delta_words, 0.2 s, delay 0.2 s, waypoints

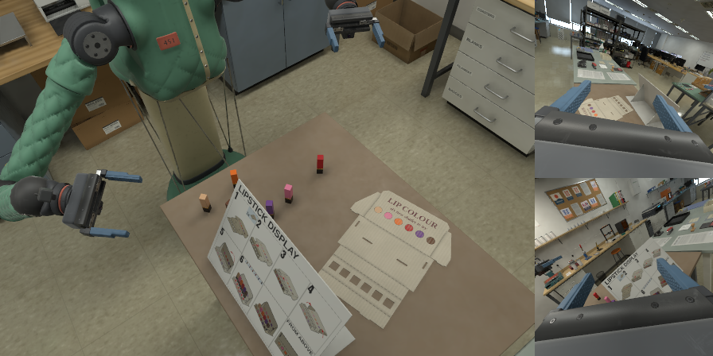R -345 698 459, 99 7 -11, -12 23 -97, 110. L 184 664 905, 13 7 -99, -99 -6 -13, 110. Base. Camera 1931, -6 80 59, 100 8 0

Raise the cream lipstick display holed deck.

R right 1 up 1 away 2 tipaway 0 L right 1 away 2 tipaway 0 B492617412
